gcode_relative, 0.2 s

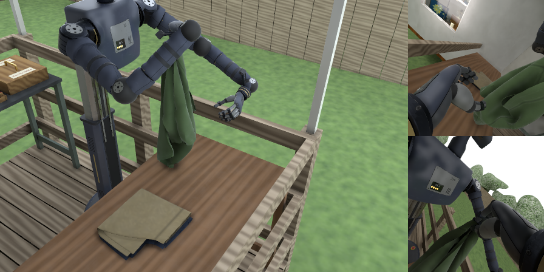R 390 -14 641, -37 33 -87, -65 58 50, 0, tips 15 42 124, 21 50 126, 5 48 126, -12 47 122, -28 49 109. L 546 111 314, -67 -67 -31, -71 71 0, 59, tips 15 -10 124, 21 -84 125, 4 -84 125, -12 -85 122, -28 -86 109. Base. Camera 1187 -1194 1224, -39 71 -59, 87 49 2

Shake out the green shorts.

T1 G91 G1 X0.6 Y0.3 Z-2.0
T2 G91 G1 X-0.4 Y-0.7 Z-1.3 A0.0 B0.0 C0.0 S59.6
